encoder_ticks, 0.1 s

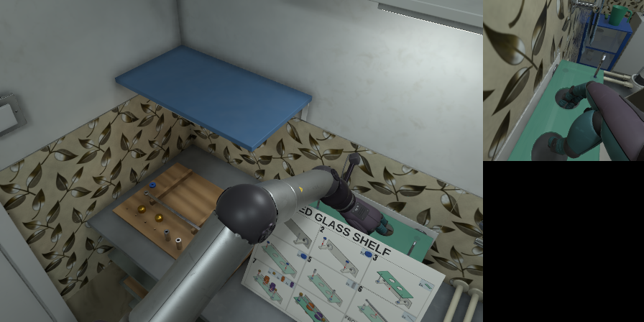R joints 12 55 11 65 -62 47 134, 759 -178 1007, 49 2 -87, -4 -100 -5, 53, tips 15 12 124, 24 81 126, 6 81 125, -10 41 62, -22 40 56. Torso joints 741. Base. Camera 24 -288 1834, 59 44 -68, 60 -80 0
2189,2676,2171,2783,1341,2581,3569,53,15,12,124,24,81,126,6,81,125,-10,41,62,-22,40,56,741,0,0,2048

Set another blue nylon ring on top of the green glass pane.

2192,2663,2177,2780,1351,2592,3553,52,15,13,124,24,81,126,6,81,125,-10,40,65,-21,39,59,741,0,0,2048
